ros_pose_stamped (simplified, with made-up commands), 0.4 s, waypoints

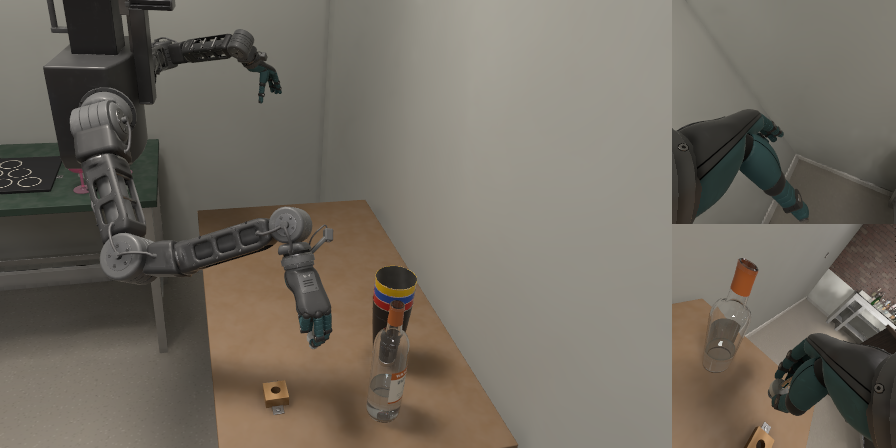R 499 -656 199, 0 1 -100, 29 -96 -1, 22, tips 14 26 125, 25 62 126, 6 63 125, -10 42 56. L 439 450 335, 13 -4 -99, -55 -84 -4, 96, tips 15 12 123, 21 -106 124, 4 -106 125, -13 -107 122. Base. Camera 387 -1527 956, 14 86 -50, 99 -13 6
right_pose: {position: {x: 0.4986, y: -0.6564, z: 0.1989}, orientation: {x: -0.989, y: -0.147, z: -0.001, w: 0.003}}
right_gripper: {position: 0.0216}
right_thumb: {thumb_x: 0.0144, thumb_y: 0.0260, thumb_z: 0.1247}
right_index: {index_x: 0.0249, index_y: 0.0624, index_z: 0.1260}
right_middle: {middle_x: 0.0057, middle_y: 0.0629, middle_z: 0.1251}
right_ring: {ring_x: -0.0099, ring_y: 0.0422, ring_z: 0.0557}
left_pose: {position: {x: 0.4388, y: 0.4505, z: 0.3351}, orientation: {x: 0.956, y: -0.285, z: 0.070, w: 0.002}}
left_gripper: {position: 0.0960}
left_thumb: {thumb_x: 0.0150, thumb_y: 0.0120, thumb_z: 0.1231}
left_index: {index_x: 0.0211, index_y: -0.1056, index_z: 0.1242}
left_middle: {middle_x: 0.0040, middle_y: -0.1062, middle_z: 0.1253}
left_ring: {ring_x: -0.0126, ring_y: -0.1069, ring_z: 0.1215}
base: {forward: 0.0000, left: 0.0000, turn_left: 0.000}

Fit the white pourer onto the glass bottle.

right_pose: {position: {x: 0.5627, y: -0.6738, z: 0.2877}, orientation: {x: -0.974, y: -0.225, z: -0.004, w: 0.003}}
right_gripper: {position: 0.0070}
right_thumb: {thumb_x: 0.0167, thumb_y: 0.0409, thumb_z: 0.1214}
right_index: {index_x: 0.0219, index_y: 0.0524, index_z: 0.1230}
right_middle: {middle_x: 0.0065, middle_y: 0.0582, middle_z: 0.1230}
right_ring: {ring_x: -0.0099, ring_y: 0.0432, ring_z: 0.0556}
left_pose: {position: {x: 0.4387, y: 0.4505, z: 0.3351}, orientation: {x: 0.956, y: -0.285, z: 0.070, w: 0.002}}
base: {forward: -0.0001, left: 0.0001, turn_left: 0.000}
